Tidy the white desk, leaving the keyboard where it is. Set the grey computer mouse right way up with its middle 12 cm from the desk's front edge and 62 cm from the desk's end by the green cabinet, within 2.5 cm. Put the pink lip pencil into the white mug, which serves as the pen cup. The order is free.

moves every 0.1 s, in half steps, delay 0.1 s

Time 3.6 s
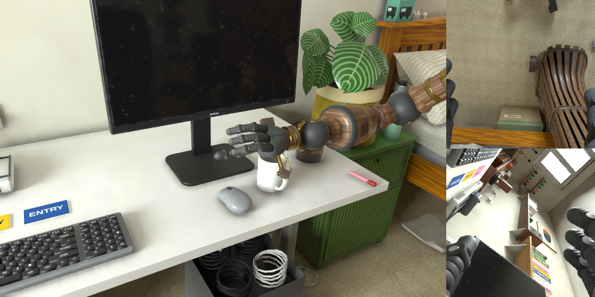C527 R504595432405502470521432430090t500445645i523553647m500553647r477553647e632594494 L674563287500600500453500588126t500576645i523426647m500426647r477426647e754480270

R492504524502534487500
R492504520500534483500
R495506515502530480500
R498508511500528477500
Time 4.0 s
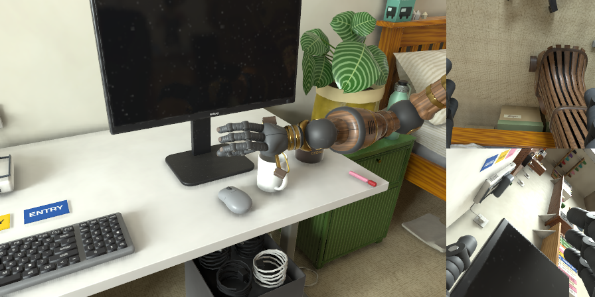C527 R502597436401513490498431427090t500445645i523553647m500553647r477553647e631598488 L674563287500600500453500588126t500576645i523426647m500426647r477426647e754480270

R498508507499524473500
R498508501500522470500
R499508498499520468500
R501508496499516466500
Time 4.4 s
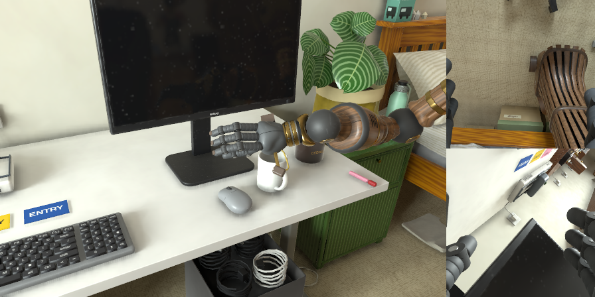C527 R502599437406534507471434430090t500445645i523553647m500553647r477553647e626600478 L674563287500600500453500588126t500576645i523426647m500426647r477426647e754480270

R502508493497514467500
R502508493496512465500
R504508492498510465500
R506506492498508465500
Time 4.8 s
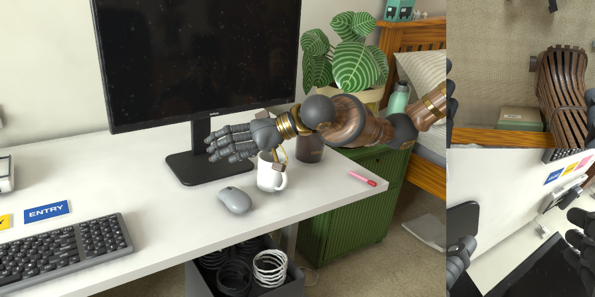C527 R503602436419557514449444435090t500445645i523553647m500553647r477553647e618599469 L674563287500600500453500588126t500576645i523426647m500426647r477426647e754480270

R508506493496508465500
R509502495496508465500
R510500499496508463500
R513500500496506463500
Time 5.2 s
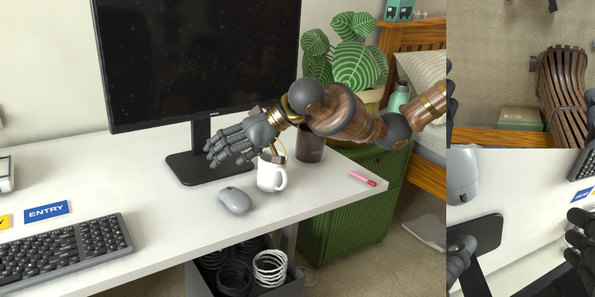C527 R505603434438577516432458440090t500445645i523553647m500553647r477553647e609595462 L674563287500600500453500588126t500576645i523426647m500426647r477426647e754480270

R516500503496506463500
R517498505496508465500
R515494507497508467500
R516494509496506470500
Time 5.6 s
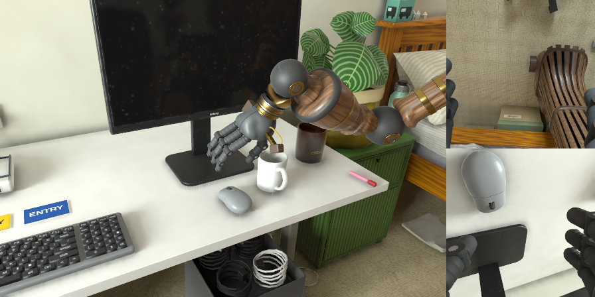C527 R509603435461591516420476445090t500445645i523553647m500553647r477553647e601589458 L674563287500600500453500588126t500576645i523426647m500426647r477426647e754480270

R514494510496506476500
R512494509498504484500
R506494504499502490500
R502498499
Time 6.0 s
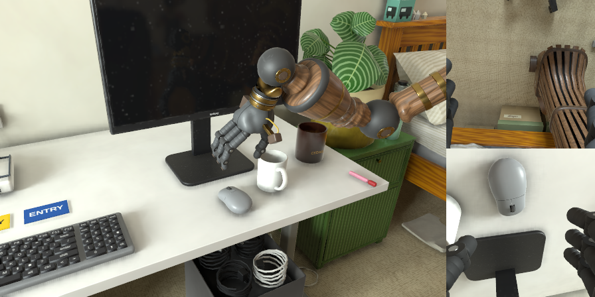C527 R512602437474596515416486448090t500445645i523553647m500553647r477553647e597585457 L674563287500600500453500588126t500576645i523426647m500426647r477426647e754481269

hold
hold
hold
R501498502
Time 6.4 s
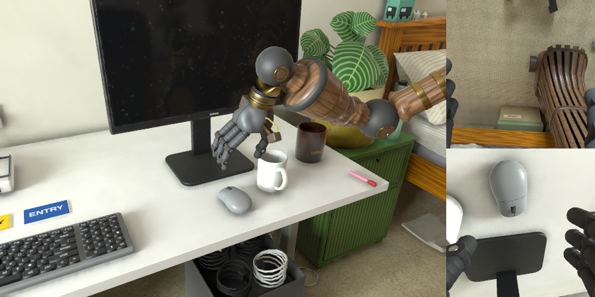C527 R512602437475596515416486448090t500445645i523553647m500553647r477553647e597585457 L674563287500600500453500588126t500576645i523426647m500426647r477426647e754481269

hold
R501508502e500508500 L500508500e499504503
R500524500e499524498 L500522500e499522503
R500540500e499538498 L500538500e500540500
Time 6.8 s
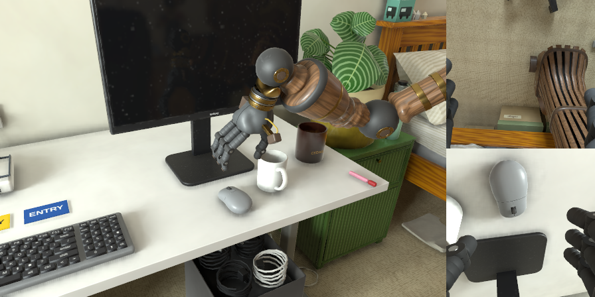C527 R512605437475596515416486448090t500445645i523553647m500553647r477553647e597588457 L674566287500600500453500588126t500576645i523426647m500426647r477426647e754482269

R500548500e502546499 L500548500e500550494
R500550500e502546499 L500552500e499552492
R500546500e502544499 L501548502e499548496
R502540499e499542498 L501540502e500542500
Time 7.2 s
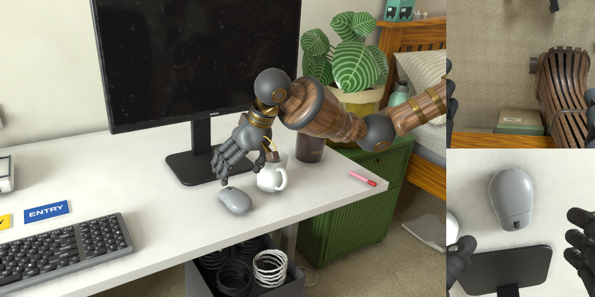C527 R512617437475596515416486448090t500445645i523553647m500553647r477553647e598597457 L674578287500600500453500588126t500576645i523426647m500426647r477426647e754494268

R501530502e497538499 L500528500e503530508
R501514502e495524498 L502514499e501514510
hold
L500498500
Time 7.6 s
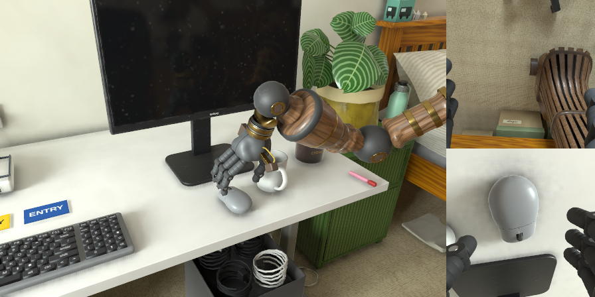C527 R512620437475596515416486448090t500445645i523553647m500553647r477553647e597603457 L674581287500600500453500588126t500576645i523426647m500426647r477426647e754498270

hold
hold
R499512498t500504500i500497500m500497500r500497500
R499524498t500505500i500495500m500495500r500495500
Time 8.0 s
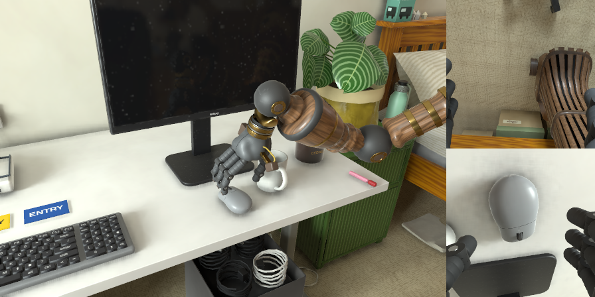C527 R512621437475596515416486448087t500447645i523552647m500552647r477552647e597603457 L674581287500600500453500588126t500576645i523426647m500426647r477426647e754497270

R499538498t500505500i500495500m500495500r500495500
R497546499500502500500i500495500m500495500r500495500
R497544499i500497500m500497500r500497500
R500536500t500502500
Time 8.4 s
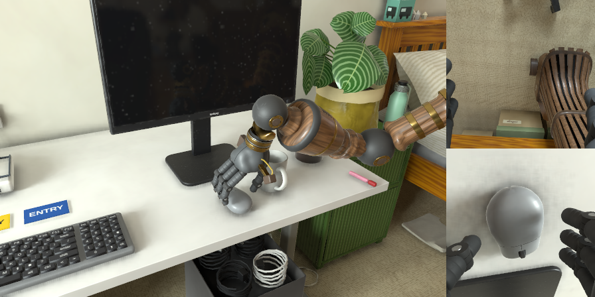C527 R511629436475596515415486449079t500450645i523547647m500547647r477547647e600606456 L674581287500600500453500588126t500576645i523426647m500426647r477426647e754497270

R500526500t500499500i500499500m500499500r500499500
R500514500t500506500i500495500m500495500r500495500
Rt500502500i500499500m500499500r500499500
Ri500501500m500501500r500501500
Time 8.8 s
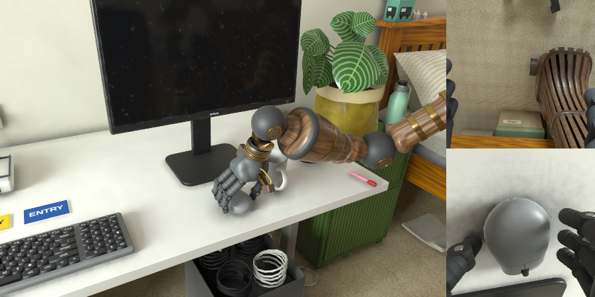C527 R511633436475596515415486449074t500453645i523544647m500544647r477544647e601607456 L674581287500600500453500588126t500576645i523426647m500426647r477426647e754497270

hold
hold
Rt500503500i500495500m500495500r500495500
Rt500504500
